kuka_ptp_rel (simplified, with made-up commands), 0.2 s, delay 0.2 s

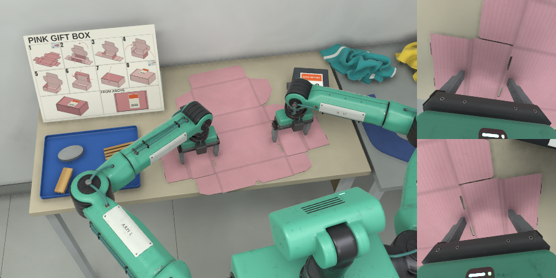R joints 90 37 -93 93 -91 87 -126, 630 -185 15, 0 0 -100, 3 -100 0, 100. L joints 90 32 -93 93 89 -87 63, 620 129 15, 1 0 -100, 4 -100 0, 101. Torso joints 469. Base. Camera -208 282 1286, 57 -13 -81, -24 -97 -1

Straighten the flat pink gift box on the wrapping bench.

R: PTP_REL {A1 -0.05, A2 0.31, A3 0.04, A4 2.72, A5 -0.20, A6 0.16, A7 5.71}
L: PTP_REL {A1 -0.05, A2 0.62, A3 0.10, A4 -0.32, A5 0.03, A6 -0.06, A7 -4.10}
L: GRIP(101.0)
